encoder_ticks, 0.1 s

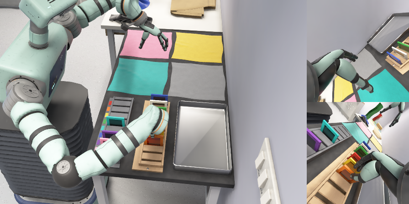R joints 70 63 -37 95 137 -96 -18, 539 -188 91, -1 1 -100, 0 100 1, 15, tips 13 25 104, 18 53 106, 3 53 105. L joints 109 69 -57 123 117 -116 116, 501 137 232, 0 0 -100, -100 0 0, 81, tips 13 10 103, 18 -89 104, 3 -90 105. Torso joints 137. Base. Camera 628 -935 973, -8 71 -70, 99 11 0
2850,2770,1627,3126,3611,950,1845,15,13,25,104,18,53,106,3,53,105,3285,2835,1395,3442,3383,725,3367,81,13,10,103,18,-89,104,3,-90,105,137,0,0,2048

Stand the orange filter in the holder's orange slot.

2830,2764,1630,3130,3587,967,1831,15,13,25,104,18,53,106,3,53,105,3284,2835,1395,3442,3383,726,3366,81,13,10,103,18,-89,104,3,-90,105,137,0,0,2048
